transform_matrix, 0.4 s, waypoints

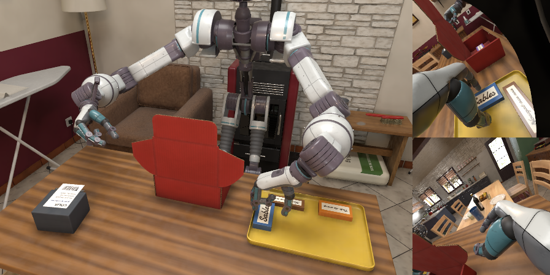R 864 -289 205, 19 89 -42, 98 -21 0, 19, tips 21 30 154, 23 86 155, 9 54 93. L 865 265 48, -1 0 -100, -2 100 0, 45, tips 21 -13 153, 21 -103 155, 9 -54 93. Base. Camera 1627 307 699, -84 -27 -48, -30 95 -1
right matrix: 0.086 0.977 0.193 0.864 0.410 -0.212 0.887 -0.289 0.908 0.003 -0.419 0.205; gripper: 0.019; thumb: 0.021 0.030 0.154; index: 0.023 0.086 0.155; middle: 0.009 0.054 0.093
left matrix: -1.000 -0.017 -0.006 0.865 -0.017 1.000 0.003 0.265 0.006 0.004 -1.000 0.048; gripper: 0.045; thumb: 0.021 -0.013 0.153; index: 0.021 -0.103 0.155; middle: 0.009 -0.054 0.093
base: 0.000 0.000 0.000

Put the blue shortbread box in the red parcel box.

right matrix: 0.086 0.977 0.193 0.864 0.410 -0.212 0.887 -0.290 0.908 0.003 -0.419 0.205; gripper: 0.020; index: 0.022 0.086 0.154; middle: 0.009 0.055 0.094
left matrix: -1.000 -0.018 -0.005 0.865 -0.018 1.000 0.004 0.265 0.005 0.004 -1.000 0.038; gripper: 0.046; thumb: 0.021 -0.012 0.153
